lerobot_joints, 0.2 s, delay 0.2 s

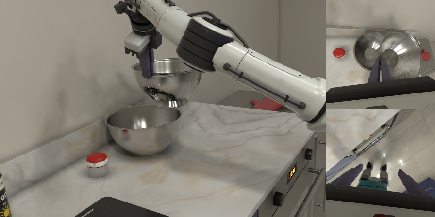R joints 140 14 -101 84 -42 98 -112, 372 -31 294, 0 0 -100, 0 -100 0, 128. L joints -33 125 38 55 124 -73 36, 587 546 285, 55 -6 -83, 60 -67 44, 6. Torso joints 378. Camera -485 675 507, 94 -15 -30, -18 -98 -8
{"right_j1.pos": 140.1, "right_j2.pos": 14.5, "right_j3.pos": -101.0, "right_j4.pos": 83.7, "right_j5.pos": -42.3, "right_j6.pos": 98.4, "right_j7.pos": -112.0, "right_grip.pos": 100, "left_j1.pos": -32.9, "left_j2.pos": 125.1, "left_j3.pos": 37.6, "left_j4.pos": 55.0, "left_j5.pos": 124.3, "left_j6.pos": -73.0, "left_j7.pos": 35.9, "left_grip.pos": 5, "t1.pos": 378.1}

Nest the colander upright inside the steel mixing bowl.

{"right_j1.pos": 140.1, "right_j2.pos": 14.7, "right_j3.pos": -101.1, "right_j4.pos": 84.1, "right_j5.pos": -42.3, "right_j6.pos": 98.2, "right_j7.pos": -111.9, "right_grip.pos": 100, "left_j1.pos": -29.8, "left_j2.pos": 121.8, "left_j3.pos": 30.0, "left_j4.pos": 58.0, "left_j5.pos": 120.0, "left_j6.pos": -67.1, "left_j7.pos": 47.9, "left_grip.pos": 0, "t1.pos": 379.2}
